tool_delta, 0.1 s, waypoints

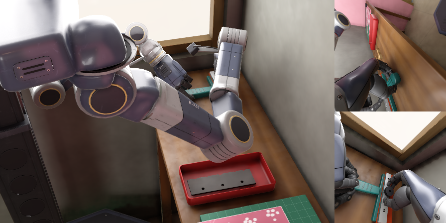R 138 790 1044, 1 100 -1, 3 1 100, 34, tips 15 22 124, 24 71 126, 6 72 125, -10 40 66, -21 39 59. L 31 816 1020, 58 76 28, -31 -11 94, 26, tips 16 -25 124, 23 -67 125, 6 -66 125, -10 -43 56, -22 -42 51. Base. Camera 1638, -2 66 75, 100 3 0

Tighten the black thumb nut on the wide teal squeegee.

R499501499498501446501t500500500i500500500m500500500r500500499l501499501 L500500500500500500486t501466487i498517494m499516494r500501500l501501500 B500500500
